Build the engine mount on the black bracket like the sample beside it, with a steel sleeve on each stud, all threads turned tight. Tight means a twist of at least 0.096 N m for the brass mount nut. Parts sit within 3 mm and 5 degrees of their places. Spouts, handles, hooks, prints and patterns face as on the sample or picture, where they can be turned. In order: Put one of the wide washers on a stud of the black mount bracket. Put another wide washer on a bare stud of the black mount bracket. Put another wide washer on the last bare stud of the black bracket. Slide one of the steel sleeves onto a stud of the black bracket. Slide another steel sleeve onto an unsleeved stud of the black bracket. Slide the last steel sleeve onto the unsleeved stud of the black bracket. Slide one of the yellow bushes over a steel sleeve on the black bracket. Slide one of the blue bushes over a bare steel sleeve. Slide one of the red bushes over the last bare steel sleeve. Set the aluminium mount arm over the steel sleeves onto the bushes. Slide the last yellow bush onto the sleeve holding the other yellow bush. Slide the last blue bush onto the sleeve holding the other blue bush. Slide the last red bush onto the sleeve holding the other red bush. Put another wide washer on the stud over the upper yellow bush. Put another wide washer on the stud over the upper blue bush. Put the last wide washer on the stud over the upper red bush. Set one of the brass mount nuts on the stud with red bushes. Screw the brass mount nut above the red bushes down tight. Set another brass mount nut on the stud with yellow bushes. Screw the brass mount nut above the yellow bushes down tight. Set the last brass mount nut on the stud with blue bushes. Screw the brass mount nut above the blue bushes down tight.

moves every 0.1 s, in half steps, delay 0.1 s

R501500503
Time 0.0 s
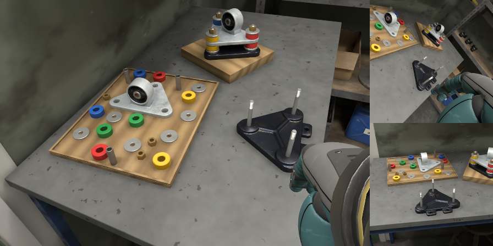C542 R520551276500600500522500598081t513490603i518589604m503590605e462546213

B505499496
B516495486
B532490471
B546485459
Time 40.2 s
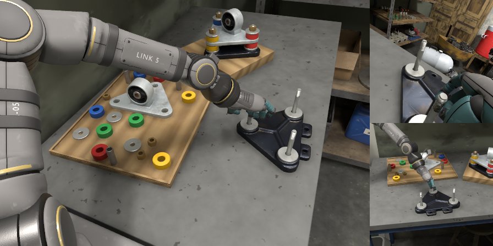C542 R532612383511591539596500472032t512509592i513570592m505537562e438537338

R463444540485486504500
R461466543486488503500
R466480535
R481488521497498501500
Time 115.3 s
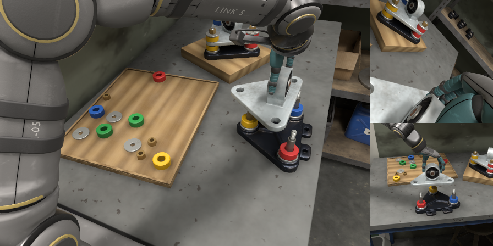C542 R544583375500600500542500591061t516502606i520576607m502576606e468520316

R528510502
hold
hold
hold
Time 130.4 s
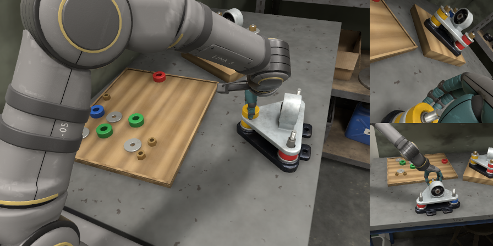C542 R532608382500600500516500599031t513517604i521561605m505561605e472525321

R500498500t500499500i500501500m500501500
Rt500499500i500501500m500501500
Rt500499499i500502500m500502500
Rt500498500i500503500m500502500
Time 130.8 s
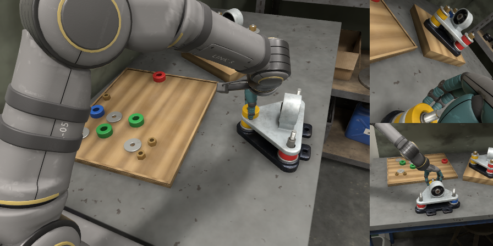C542 R532608382500600500516500599036t513515605i521563605m505563605e472525320

Rt500492500i500508500m500508500
Rt500494500i500507500m501508500
Rt500496500i499503500m501505500
Ri499500500m501500500
R502492501t500499500i499501500m500501500
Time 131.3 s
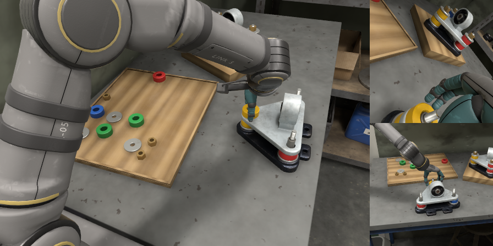C542 R532608382500600500516500599049t513509604i520570605m505571605e472525320

R500484500m500501500
R489472502m500501500
R471466504
R442472511500498500500
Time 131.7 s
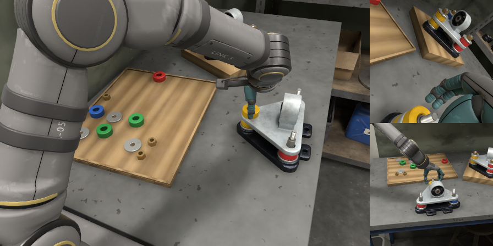C542 R531605383500600500516500599050t513508604i520571605m505571605e471524319

R416488517500496500500
R391504522
R377512525500494500500
R368514526
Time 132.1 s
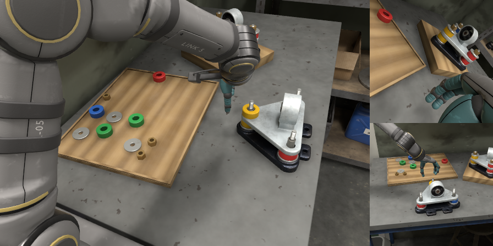C542 R516603386501600501514499599051t513508604i520571605m505571605e464519315

R368514526499494502500
R365514527499494502500
R368514526
R365514527500494500500
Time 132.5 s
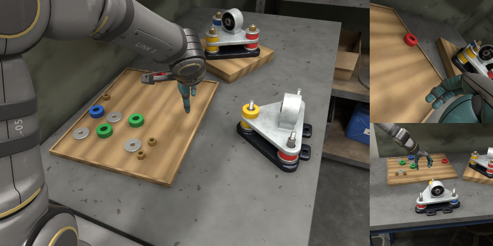C542 R493606390500600500511500599051t513508604i520571605m505571605e457516310

R368514526500494500500
R367514525
R368512526499494502500
R368512526e447504510
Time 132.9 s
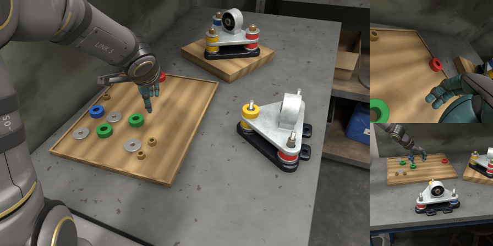C542 R469609394501600500508500600051t513508604i520571605m505571605e451515309

R368512526500494500500e438508516
R374512525e434512515
R381512523502494501500e435514514
R400514519e441518513
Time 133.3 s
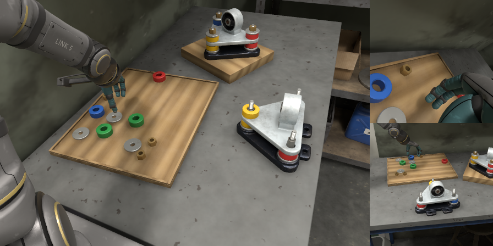C542 R447611399501600500505500600051t513508604i520571605m505571605e441516311

R419516515e451518512
R446518512500498500500
R468520507
R486514503
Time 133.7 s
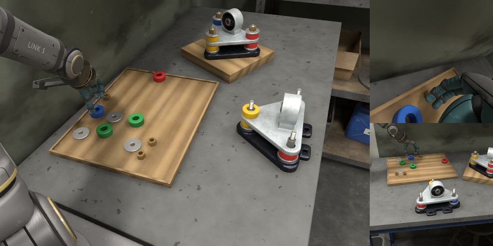C542 R433614402500600500503500600051t513508604i520571605m505571605e432519313

R497508501
hold
R503500499
hold
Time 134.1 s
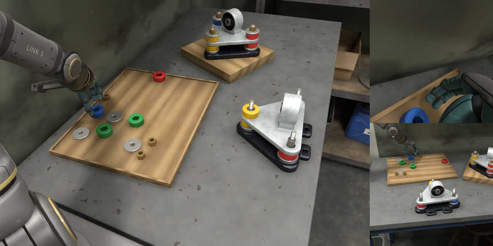C542 R432615402500600500503500600051t513508604i520571605m505571605e431520314

Rt500502500i500499500m500498500
R503510499t500505500i500495500m500495500
R503522499
R503526499t500505500i500495500m500495500
R503518499t500504500i500495500m500495500
Rt500504500i500495500m500495500
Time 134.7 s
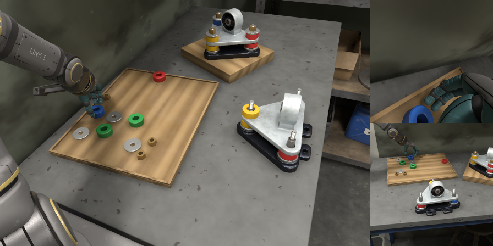C542 R432618402500600500503500600042t513512605i520566605m505566605e432520316

Rt500504500i500495500m500495500
Rt500499500i500495500m500499500
Rt500504500i500498500m500498500
Rt501518496i499493498m500493497
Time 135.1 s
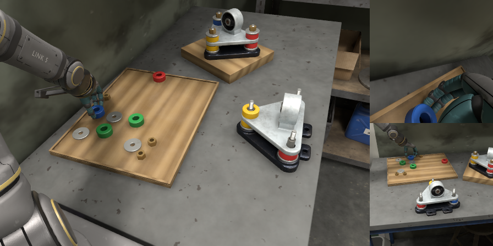C542 R432619402500600500503500600035t513514605i520562606m505562605e432520317

Rt503531490i499487496m499486495
R502500501t503535487i498484495m499484494
Rt503533488
R502492501t503533488i498482495m500482494
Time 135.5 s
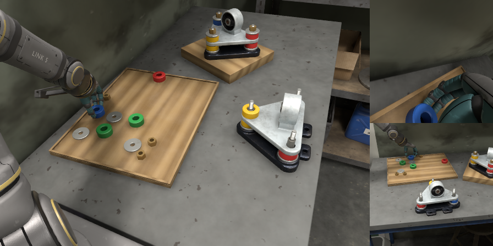C542 R432619402500600500503500600032t513517604i520561605m505562605e432520317

R504484501
R514470497t503533487
R529462496
R557462495
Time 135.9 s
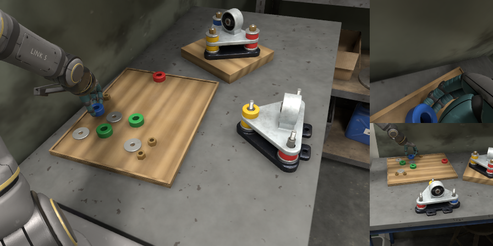C542 R432617402500600500503500600031t513517604i520560605m505561605e432520315

R581468495
R607474493
R620476490
R629474488
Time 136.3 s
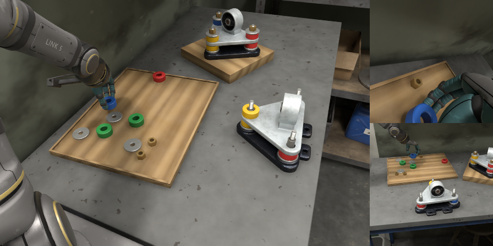C542 R444611401500600500503500600031t514517604i520560605m505561605e440517313

R632474488
R632474491
R632476491e534502506
R632476491
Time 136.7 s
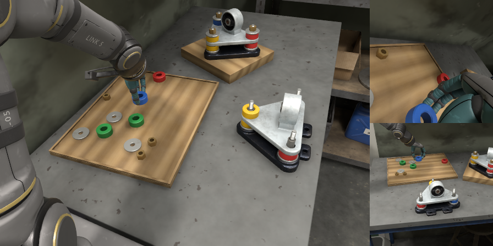C542 R467607399500600500503500600031t514517604i520560605m505561605e450515311

R630474490
R630474490
R632474488
R632476488
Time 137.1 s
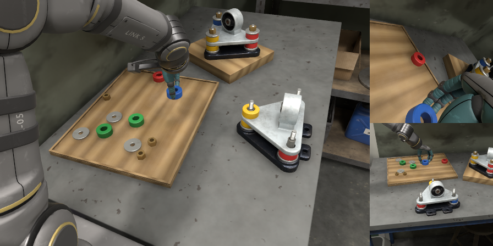C542 R489603397500600500503500600031t514517604i520560605m505561605e456517313

R630476490
R630476490
R630474490
R630474490
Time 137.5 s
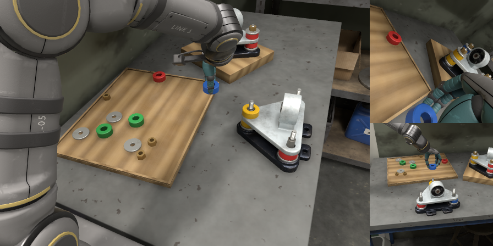C542 R512598396500600500503500600031t514517604i520560605m505561605e464521318

R630474490
R629476488
R629476488
R623482490
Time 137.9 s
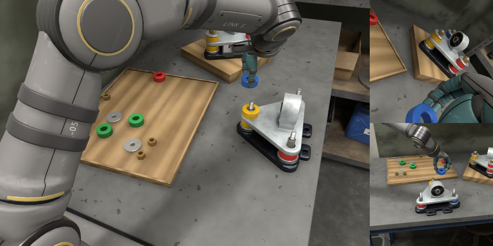C542 R535594394500600500503500600031t514517604i520560605m505561605e476529323

R615490491
R594504494t502533487
R574516495
R548522497
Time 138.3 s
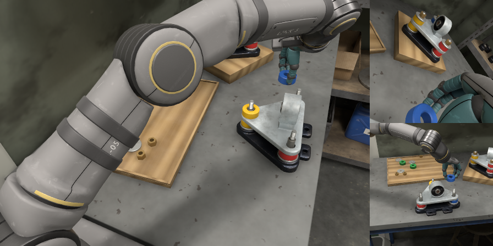C542 R555592392500600500503500600031t514517604i520560605m505561605e491544325

R530522499
R512514501
R504508501
hold
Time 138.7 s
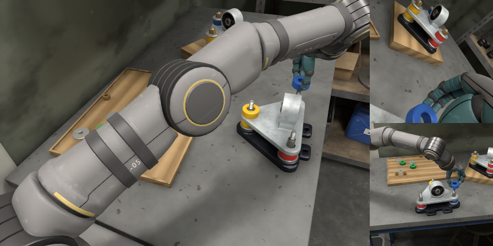C542 R562596392500600500503500600031t513517604i520560605m505561605e498554325

hold
hold
R499502502
R497510501
R497522501
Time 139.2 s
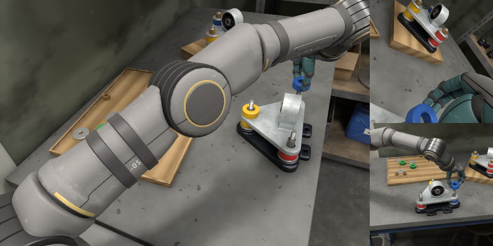C542 R562596392500600500503500600031t513517604i520560605m505561605e498554325

R500534500
R500534500
R500528500
R500520500
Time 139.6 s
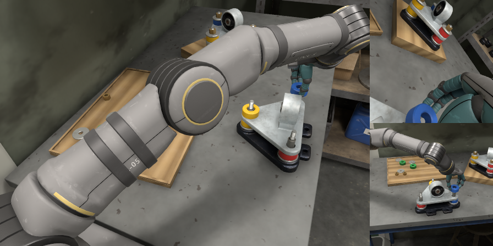C542 R562602392500600500503500600031t513517604i520560605m505561605e497553325

R500518500
R500520500
R500522500
R500526500
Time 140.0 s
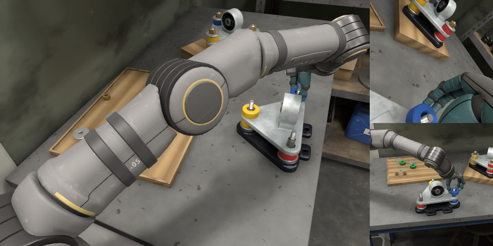C542 R562605392500600500503500600031t513517604i520560605m505561605e497554325

R500526500
R500524500
R500518500
R500514500
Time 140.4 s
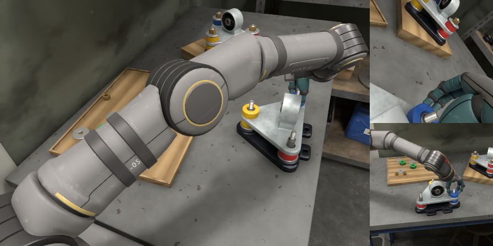C542 R562608392500600500503499600031t513517604i520560605m505561605e497554326

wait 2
R500506500t501518495i499491498m500491497
R500500500500500500500t500501500i500500501m500499500
R500498500t500499500i500501500m500501500
Rt500499500i500502500m500502500
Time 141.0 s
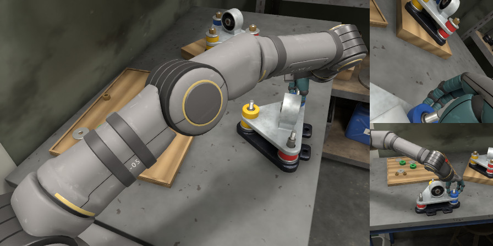C542 R562608392501600501503499600033t513516604i520561605m505562605e497554326

Rt500499500i500502500m500502500
Rt500498500i500503500m500502500
Rt500492500i500507500m500507500
Rt500494500i500506500m500506500
Rt500496500i500504500m500503500
